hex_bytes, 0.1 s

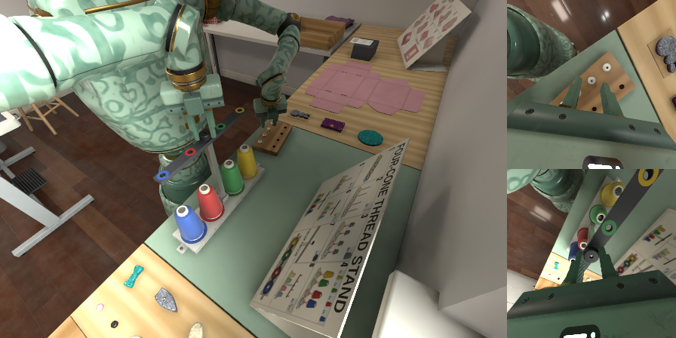R -130 322 399, 0 100 0, 98 0 19, 26. L 27 543 710, -5 97 25, 98 0 18, 36. Base. Camera 604, -4 75 66, 100 6 0

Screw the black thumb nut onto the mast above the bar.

7FC7FE8018027FBA8CFFF800800800800800800AD4800800800
